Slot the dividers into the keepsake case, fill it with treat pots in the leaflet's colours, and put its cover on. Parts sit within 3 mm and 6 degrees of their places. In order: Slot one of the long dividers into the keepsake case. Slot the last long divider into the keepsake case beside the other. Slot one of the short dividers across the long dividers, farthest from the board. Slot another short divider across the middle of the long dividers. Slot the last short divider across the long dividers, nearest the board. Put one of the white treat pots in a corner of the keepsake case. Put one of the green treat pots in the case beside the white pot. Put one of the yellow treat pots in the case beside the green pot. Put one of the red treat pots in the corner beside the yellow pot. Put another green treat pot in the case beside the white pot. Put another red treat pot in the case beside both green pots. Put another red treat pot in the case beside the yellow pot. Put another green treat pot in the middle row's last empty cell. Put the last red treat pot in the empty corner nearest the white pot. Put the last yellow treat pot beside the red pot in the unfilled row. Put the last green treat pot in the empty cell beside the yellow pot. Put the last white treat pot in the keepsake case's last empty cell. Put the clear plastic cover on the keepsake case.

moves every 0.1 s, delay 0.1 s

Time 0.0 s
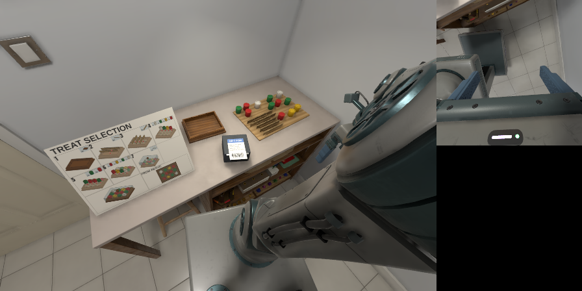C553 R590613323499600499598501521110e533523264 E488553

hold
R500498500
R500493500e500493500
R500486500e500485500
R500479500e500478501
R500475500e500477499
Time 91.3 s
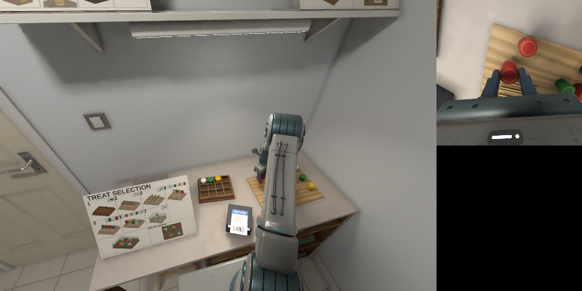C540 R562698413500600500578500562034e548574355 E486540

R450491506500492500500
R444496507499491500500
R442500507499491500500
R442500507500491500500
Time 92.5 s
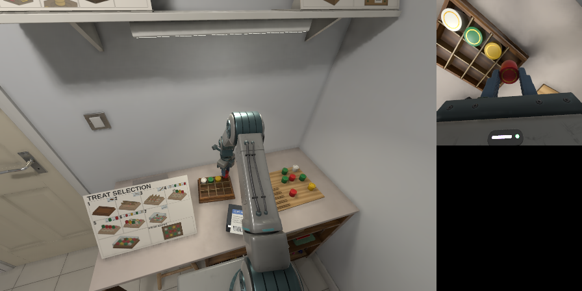C540 R511696419500600500560500580034e520574358 E486540

hold
R500500500
R500501500
R500505500
R500510500e497507503
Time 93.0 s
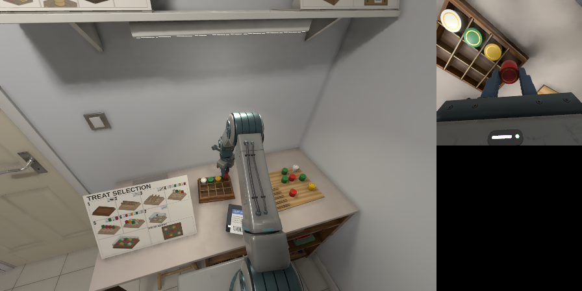C540 R511696419500600500560500580034e520575358 E486540

R500515500499500500500e497511505
R500517500e498512506
R500517500e499512506
R500516500e499511505
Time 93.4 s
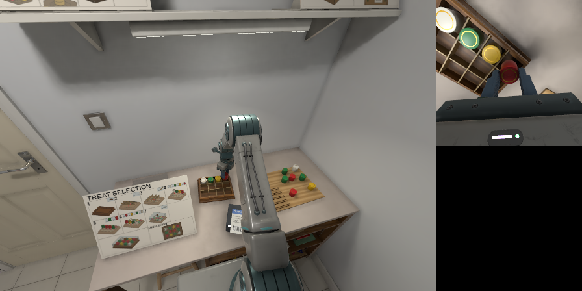C540 R511702419500600499560501580034e519580360 E486540

R500514500e499509504
R500511499
hold
hold
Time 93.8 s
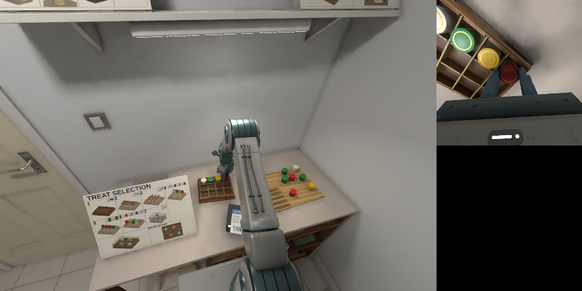C540 R511707419500600499560501580034e519582362 E486540

hold
R500501500500500500516
hold
hold
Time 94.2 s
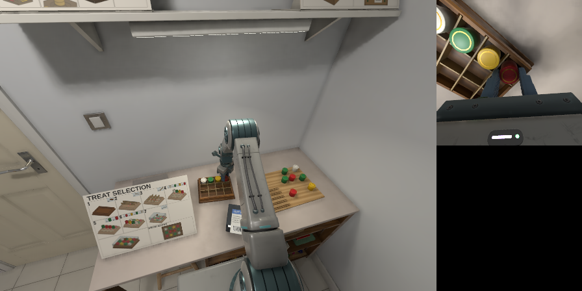C540 R511707419500600499560501580048e519583362 E486540

hold
R500498500
R500492500
R501485500
R506480500
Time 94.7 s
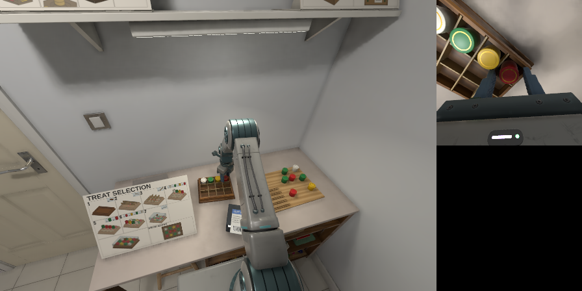C540 R511707419500600499560501580050e519582361 E486540

R515478500
R531482500500498500500
R545488501500496500500
R553495500500495500500
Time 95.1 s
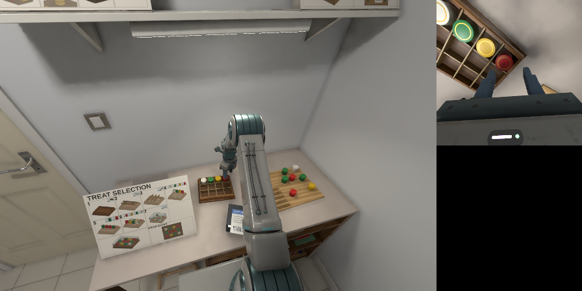C540 R517699419500600499559500581050e523576359 E486540

R556498500500495500500
R556500500500495500500
R556500500500495500500
R556500500500495500500
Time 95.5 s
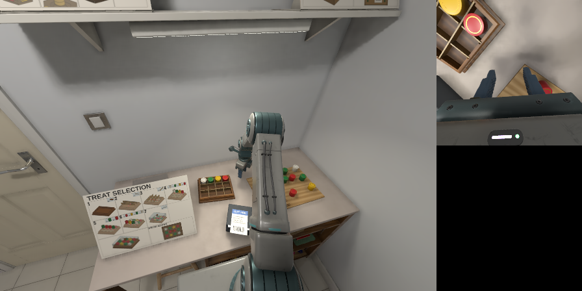C540 R541697419500600500552501585050e540576358 E486540

R557499500500495500500
R557499500500495500500
R556499501500495500500
R556500500500495499500
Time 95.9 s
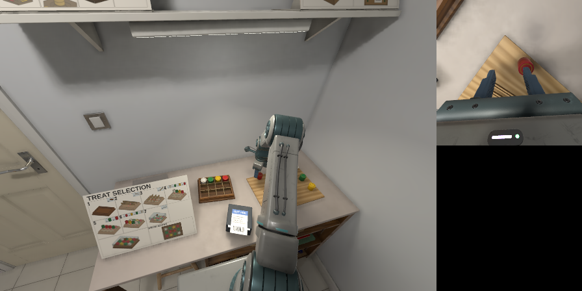C540 R561697419499600499547501588050e551577357 E486540

R556500500501495499500
R556500500501496500500
R555500500500496500500
R549502500500496500500
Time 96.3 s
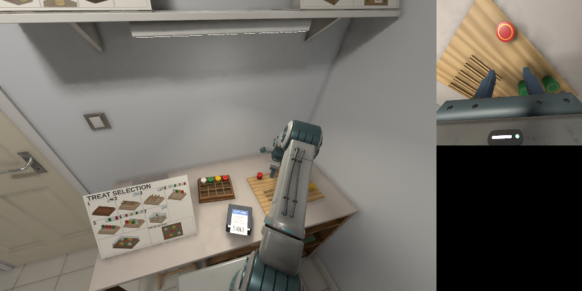C540 R587697419500600500541500591050e567584354 E486540

R539505500500497500500
R526507500
R515507501
R506505500
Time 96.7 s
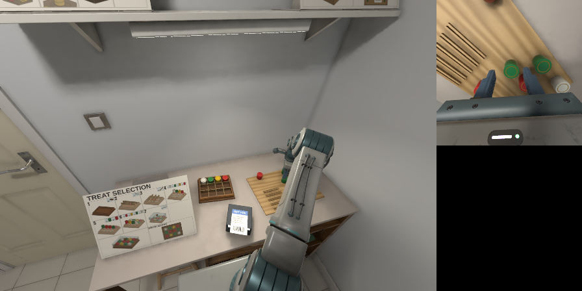C540 R600698419499600500537500593050e573589353 E486540

hold
hold
hold
hold
R501505499
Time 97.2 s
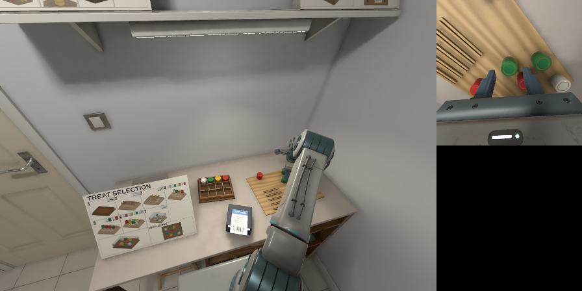C540 R602700419500600500537500593050e574590353 E486540

R503510498
R503516498
R502518499
R500516500
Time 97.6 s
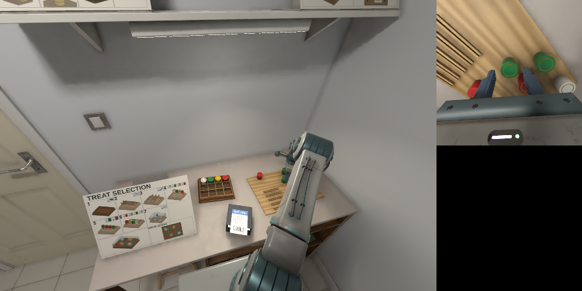C540 R603705418499600500537500593050e575594353 E486540

R500511500
R500505500
R500502500
hold
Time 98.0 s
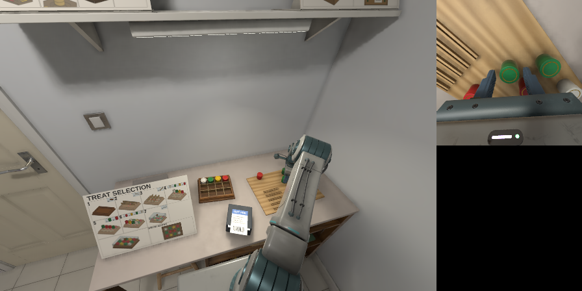C540 R603708418500600500537500593050e576596354 E486540

hold
hold
R500500500500499500460
R500500500500499500460
R500500500500500500465
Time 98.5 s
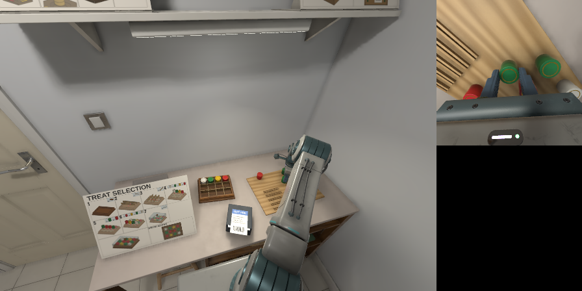C540 R603708419500600500537500593034e576596354 E486540

hold
R500496500
R500488500
R499478499
R498469499
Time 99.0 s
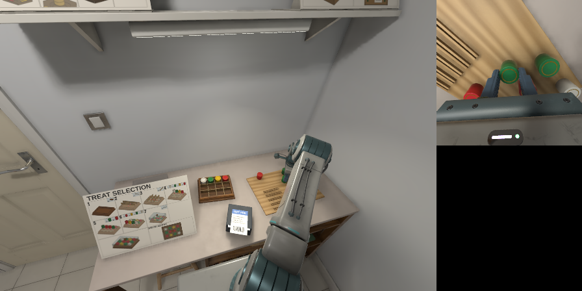C540 R603707418500600500537500593034e575595354 E486540

R489468498
R475473497500501500500e481470497
R459483495500502500500
R449491494500503500500
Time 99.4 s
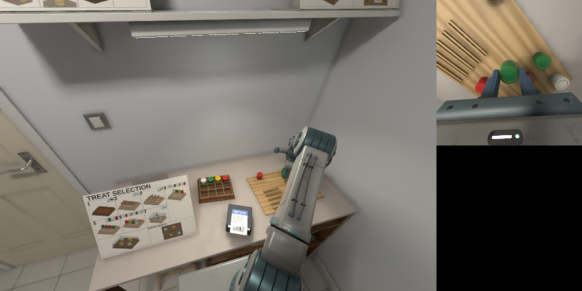C540 R598695418500600500537500593034e571585352 E486540

R444497493499504500500
R442499493499504500500
R442500493500504500500
R443500492500503500500
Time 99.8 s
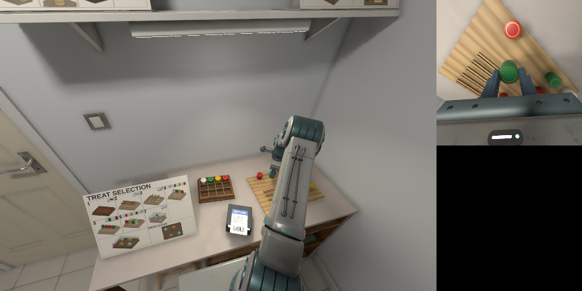C540 R577693415500600500542500591034e559575352 E486540

R443500492500503501500
R442500493500504501500
R442499493500504501500
R442500492499504500500
